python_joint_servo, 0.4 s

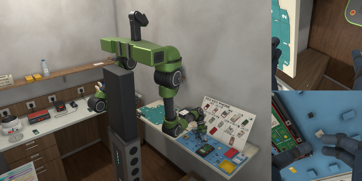R joints -11 2 87 -39 -108 -68, 444 -220 936, 0 -4 -100, 29 96 -4, 14, tips 0 -16 130, 12 15 130, -12 15 130. L joints 8 -56 137 0 -94 0, 161 232 1010, 45 6 -89, -88 -13 -45, 126, tips 0 75 145, 12 -74 147, -12 -74 147. Torso joints 831. Base. Camera -588 -930 1931, 49 77 -41, 83 -56 -6
right.servo_j([-0.197, 0.034, 1.524, -0.672, -1.879, -1.179])
right.gripper.move(0.014)
right.move_thumb(0.000, -0.016, 0.130)
right.move_index(0.012, 0.015, 0.130)
right.move_middle(-0.012, 0.015, 0.130)
left.servo_j([0.137, -0.978, 2.392, 0.001, -1.643, 0.005])
left.gripper.move(0.126)
left.move_thumb(0.000, 0.075, 0.145)
left.move_index(0.012, -0.074, 0.147)
left.move_middle(-0.012, -0.074, 0.147)
torso.move(0.831)
base.move(0.000, 0.000, 0.000)

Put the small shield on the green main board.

right.servo_j([-0.251, -0.026, 1.572, -0.745, -1.598, -1.499])
right.gripper.move(0.013)
right.move_index(0.012, 0.014, 0.130)
left.servo_j([0.132, -0.977, 2.392, 0.001, -1.644, 0.010])
